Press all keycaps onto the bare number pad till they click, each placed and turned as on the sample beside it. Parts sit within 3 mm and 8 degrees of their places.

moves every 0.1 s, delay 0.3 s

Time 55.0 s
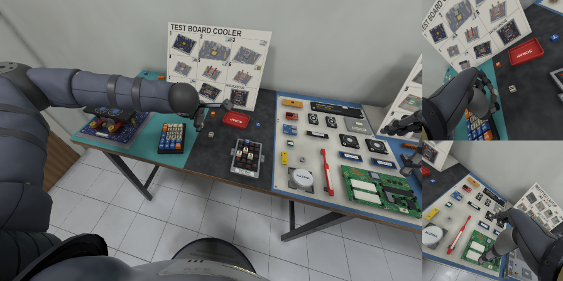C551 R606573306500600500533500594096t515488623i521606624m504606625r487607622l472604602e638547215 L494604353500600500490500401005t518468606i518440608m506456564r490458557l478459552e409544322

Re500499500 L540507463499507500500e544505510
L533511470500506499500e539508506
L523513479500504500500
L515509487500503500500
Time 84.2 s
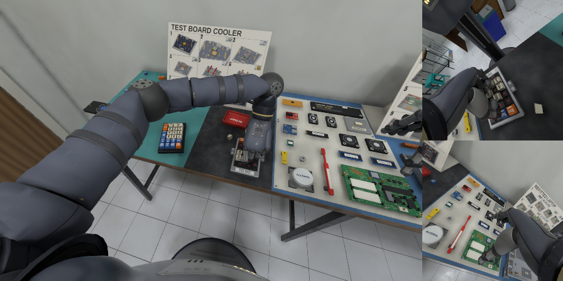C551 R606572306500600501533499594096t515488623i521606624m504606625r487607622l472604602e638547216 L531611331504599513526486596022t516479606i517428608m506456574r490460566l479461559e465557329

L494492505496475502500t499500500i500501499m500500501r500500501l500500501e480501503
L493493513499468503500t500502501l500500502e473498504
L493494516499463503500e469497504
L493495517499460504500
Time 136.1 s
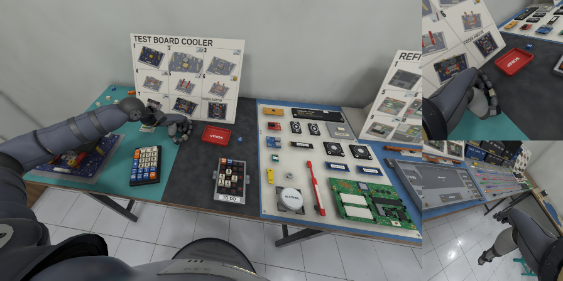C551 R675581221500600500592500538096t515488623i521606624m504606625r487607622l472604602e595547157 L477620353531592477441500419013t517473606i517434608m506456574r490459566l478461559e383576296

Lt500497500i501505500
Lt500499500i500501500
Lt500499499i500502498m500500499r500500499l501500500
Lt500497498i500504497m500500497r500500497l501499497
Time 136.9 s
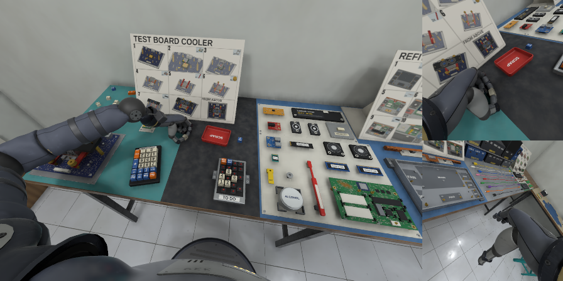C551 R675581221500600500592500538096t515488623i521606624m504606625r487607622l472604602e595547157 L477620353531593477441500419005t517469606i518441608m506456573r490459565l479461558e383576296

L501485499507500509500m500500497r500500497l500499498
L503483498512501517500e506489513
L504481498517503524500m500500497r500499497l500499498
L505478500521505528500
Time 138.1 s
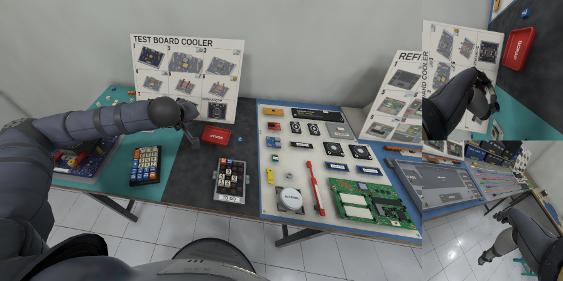C551 R675581221500600500592500538096t515488623i521606624m504606625r487607622l472604602e595547157 L475606359459583537433500426004t518467606i518440608m506456564r490458556l478458551e399571313

L499517499
L500513500
L501509500
L500505500t500498499i501505498
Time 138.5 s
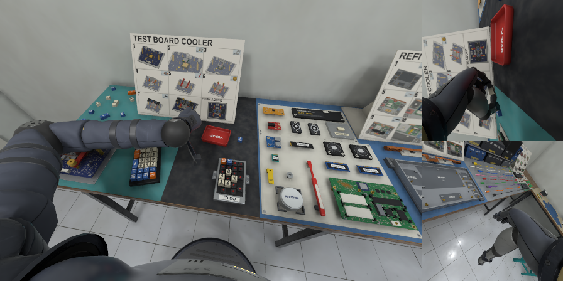C551 R675580221500600500592500538096t515488623i521606624m504606625r487607622l472604602e595547157 L475614362451570552427500431005t518467606i518440608m506455563r490457556l478458551e401574314

L500502500t500499500i500502500
Lt500501500i500499500
Lt500502500i500498500
L500500500t500504500i500497499
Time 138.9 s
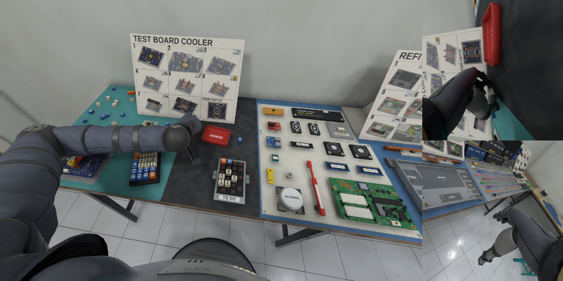C551 R675580221500600500592500538096t515488623i521606624m504606625r487607622l472604602e595547157 L475618362451570552427500432005t518467606i518440608m506455563r490457556l478458551e401576313

Lt500505501i500496499
Lt499506500i499493500m500501505r500500503l501502504
Li499494500m500502507r500501504l500501503
Lt499502499m500501507r500502507l501502506
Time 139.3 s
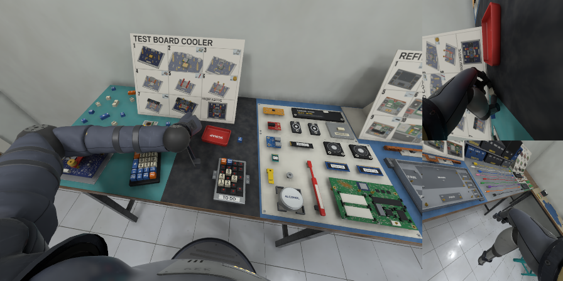C551 R675580221500600500592500538096t515488623i521606624m504606625r487607622l472604602e595547157 L475619362451570552427500432008t518470606i518438608m506455563r490457556l478458551e401576313

Lm500500506r500500504l500501503
L500499500r500500503l500500503
L500494500r500500502l500500502
L500488500498500498500m500500501r500500502
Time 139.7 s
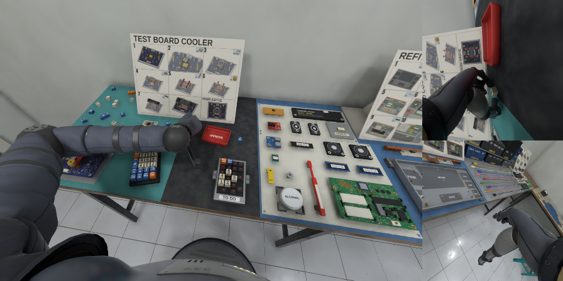C551 R675580221500600500592500538096t515488623i521606624m504606625r487607622l472604602e595547157 L475619362451571552427500432017t517476606i517431608m506457570r490459560l478460555e401576313

L499483501490500491500m500500501r500500502
L498481501481500483500l501500501
L498481501476500478500r500501501
L498482501474500475500r500501501e479481488
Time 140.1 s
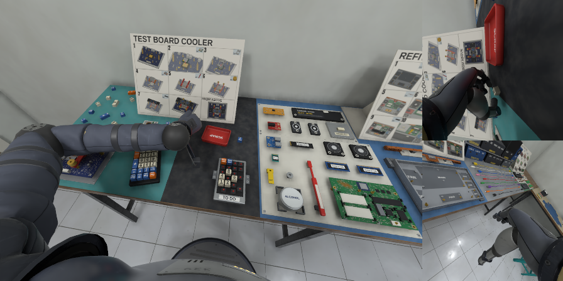C551 R675580221500600500592500538096t515488623i521606624m504606625r487607622l472604602e595547157 L475616362452572551427500432017t517476606i517431608m506457573r490459564l478461558e400575313

L499485501473500474500
L499488501475500476500
L500493501484500485500
hold
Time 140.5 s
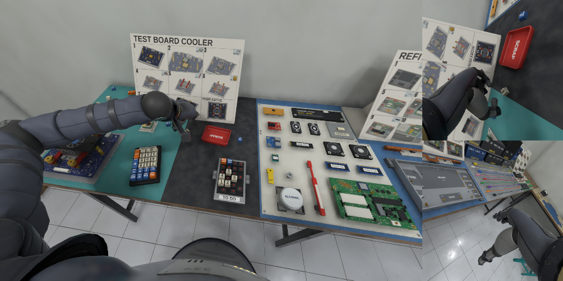C551 R675580221500600500592500538096t515488623i521606624m504606625r487607622l472604602e595547157 L476609362477594523427499432017t517476606i517431608m506457574r490460566l479461559e392568309

L501500499499500499500
hold
hold
hold
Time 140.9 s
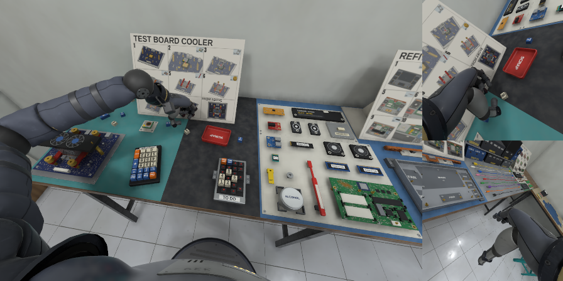C551 R675580221500600500592500538096t515488623i521606624m504606625r487607622l472604602e595547157 L476606361499600500426499432017t517476606i517431608m506457574r490460566l479461559e389566306

L500500500500504500500t500499500i500501499
L500500499500510500500t500497500i500504499m500500499r500500499l500500499
L501499499500518500500t500499500i500501500m500499500r501500500l500500501
L501499499500524500500t500498499i500502499m500500499r500500499l500500499
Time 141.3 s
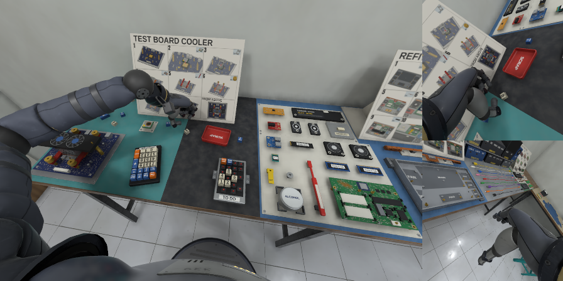C551 R675580221500600500592500538096t515488623i521606624m504606625r487607622l472604602e595547157 L476606361500600500426500433017t517476606i517431608m506457574r490460566l479461559e389566306

L501498499500530500500t501498500i500501500m500500501r500500501l500500501
L501498499500535500500t500499500i500502500m499500500r499500500
L502498498500538500500t500497499i500504499m500500498r500500498l501500498
L502498498500538500500t500500501i500501500m500500501r500500501l501500500
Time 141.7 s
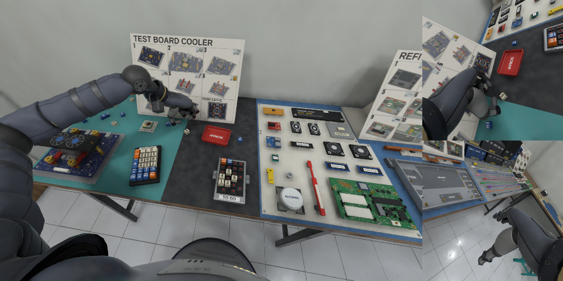C551 R675580221500600500592500538096t515488623i521606624m504606625r487607622l472604602e595547157 L477606360499600500410500457013t517473606i517433607m506456573r490460565l479461559e389566307

L502499498500538500500t500500501i500499501m500500501r500500501
L502500498500538500500
L502501498500538500500e528498519
L502502499500537500500
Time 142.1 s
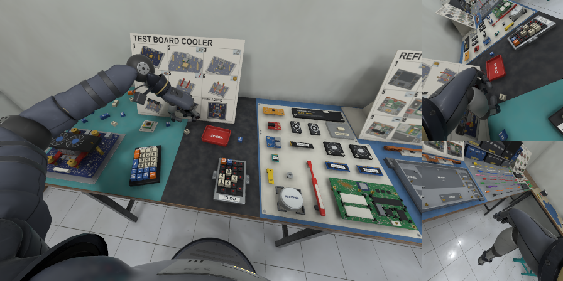C551 R675580221500600500592500538096t515488623i521606624m504606625r487607622l472604602e595547157 L477605360500600500401500511010t517471606i518435607m506457573r490460565l479461559e396567312

L502503499500537500500
L501503499500538501500
L501503499500538501500e532493515
L501503500500538500500e528484513
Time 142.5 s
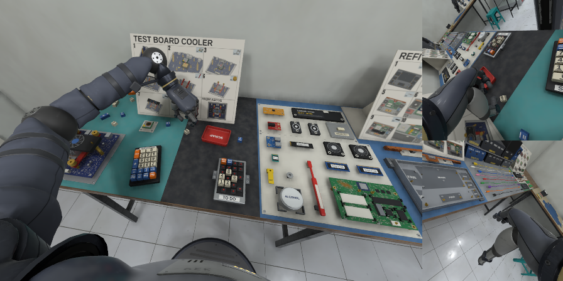C551 R675580221500600500592500538096t515488623i521606624m504606625r487607622l472604602e595547157 L478605359500600500422500562012t517472607i518434608m506457574r490460566l479461559e407567320

L501503500500537500500e525475512
L500503499500537500500e523467511
L500503499501538500500e524466510
L501502500501538500500e524469507
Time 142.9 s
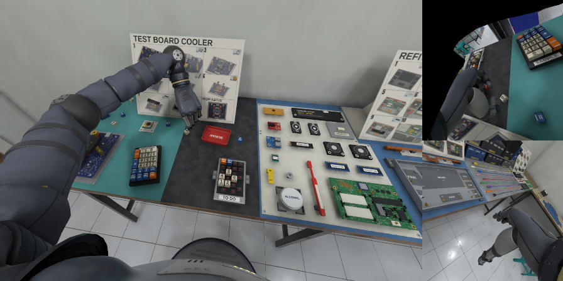C551 R675581221500600500592500538096t515488623i521606624m504606625r487607622l472604602e595547157 L479607358500600500467500595012t517472607i518434608m506457574r490460566l479461559e421564326

L501503500500537500500e524473504
R500500500 L500504499500536500500e519480503
L500503499500533500500e514483501
L500502500500528501500
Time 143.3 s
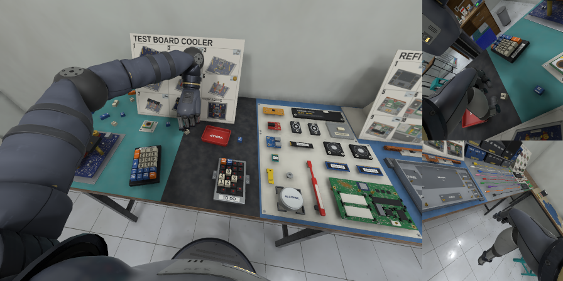C551 R675581221500600500592500538096t515488623i521606624m504606625r487607622l472604602e595547157 L479608358500600501523499597012t517472607i518434608m506457574r490460566l479461559e431551330

L500501500500520500500
L500502500500513500500e503497500
L500501500500507500500
hold
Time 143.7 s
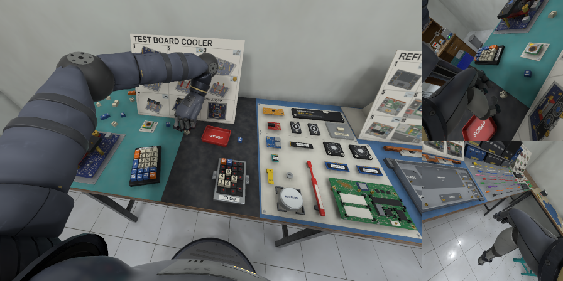C551 R675581221500600500592500538096t515488623i521606624m504606625r487607622l472604602e595547157 L479609358500600500563500577012t517472607i518434608m506457574r490460566l479461559e437543331

hold
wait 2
L497508501
L495516503
L495520503
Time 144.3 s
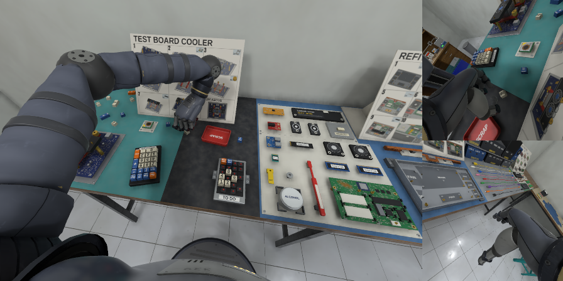C551 R675581221500600500592500538096t515488623i521606624m504606625r487607622l472604602e595547157 L479610358500600500570500572012t517472607i518434608m506457574r490460566l479461559e438542331

L497520502t500496500i500504500
L498516500500501500500t500495500i500505500
L499509500i500505500
L500504500i501505500
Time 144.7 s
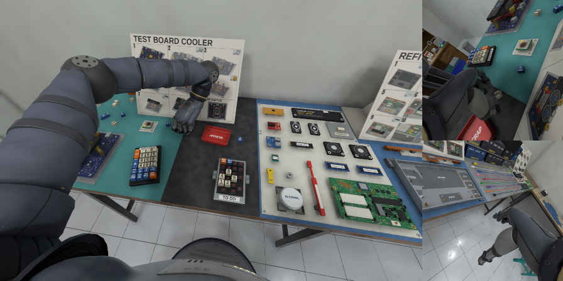C551 R675581221500600500592500538096t515488623i521606624m504606625r487607622l472604602e595547157 L478615359500600500570500572012t517472607i518434608m506457574r490460566l479461559e438546331

Li501505500
Lt500502499i500501499
Lt501499498i500503498m500500498r500500498l500500498
Lt501498498m500500497r500500497
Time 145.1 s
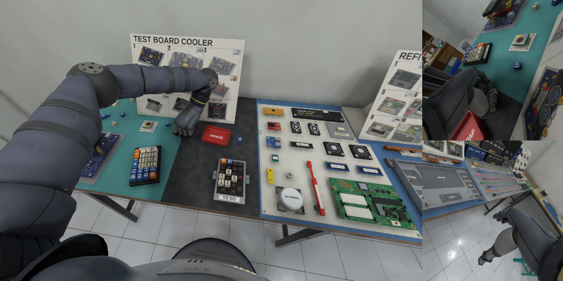C551 R675581221500600500592500538096t515488623i521606624m504606625r487607622l472604602e595547157 L477620359500600500570500571005t517467607i518439608m506457574r490460566l479461559e438548331

Lt501496499i501504499m500500497r500500497l500500497
L500499500m500500497r500500497
L500497500i501504498m500500497r500500497l501500498e501496500
L500493500500499500500m500500497r500500497l501499498e500494500
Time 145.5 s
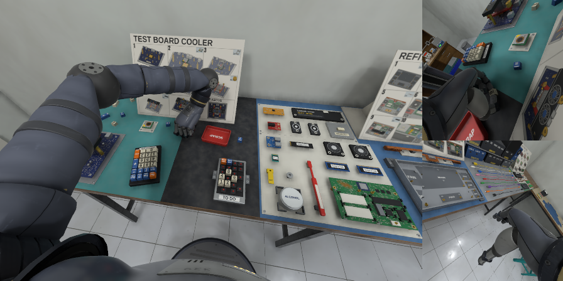C551 R675581221500600500592500538096t515488623i521606624m504606625r487607622l472604602e595547157 L477620359500600500570500571005t518468606i518440608m506457572r490460564l479461558e438549331

L500485499500497500500m500500497r500500497l500499498e499490500
L501479499500492500500
L505475494500483500500m500500497r500499498l500499498
L510474489500474500500
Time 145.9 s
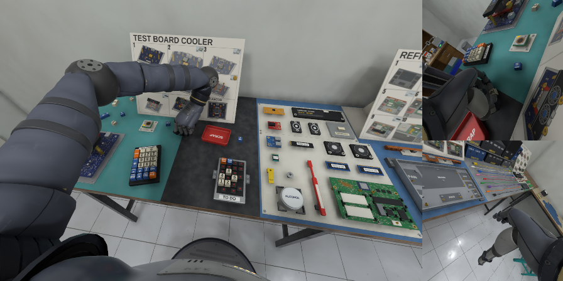C551 R675580221500600500592500538096t515488623i521606624m504606625r487607622l472604602e595547157 L477618359500600500570500571005t518468606i519440608m506457568r490460561l479460555e438547331

L517479482500468500500
L522486475499465500500m500499499r500499499e488496498
L526493471499463499500e484496497
L527498470500462499500e480497496
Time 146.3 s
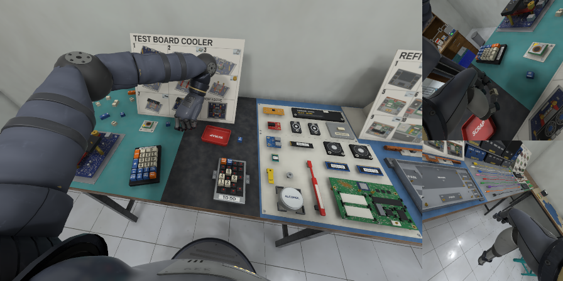C551 R675580221500600500592500538096t515488623i521606624m504606625r487607622l472604602e595547157 L480608357500600501551500586005t518468606i519440608m506456565r490459558l479459553e436543331

L528500470500463500500
L528500470500463500500
L527500470500462499500e478497494
L527500470500462499500e479492493
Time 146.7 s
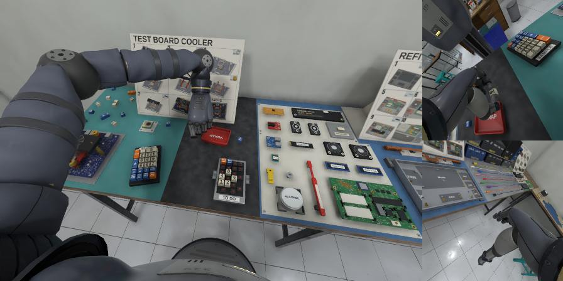C551 R675581221500600500592500538096t515488623i521606624m504606625r487607622l472604602e595547157 L490605345500600500500500600005t518468606i519440608m506456564r490458558l479459553e430542329

L527501470500463499500e482490493
L528502469500463499500e487488494
L527505470500463499500e494482495
L526507472501464499500e505473496
